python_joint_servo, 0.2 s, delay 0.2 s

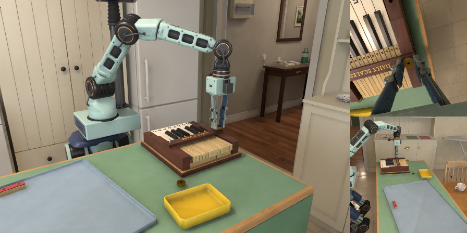R joints -8 40 39 74 -25 75 -132, 524 295 109, -1 -1 -100, 3 100 -1, 25. Torso joints 302. Base. Camera 1254 -379 472, -79 52 -32, 55 84 0
arm.servo_j([-0.137, 0.702, 0.675, 1.289, -0.432, 1.305, -2.302])
arm.gripper.move(0.025)
torso.move(0.302)
base.move(0.000, 0.000, 0.000)

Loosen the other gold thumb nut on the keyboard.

arm.servo_j([-0.064, 0.754, 0.827, 1.279, -0.540, 1.349, -2.994])
arm.gripper.move(0.017)
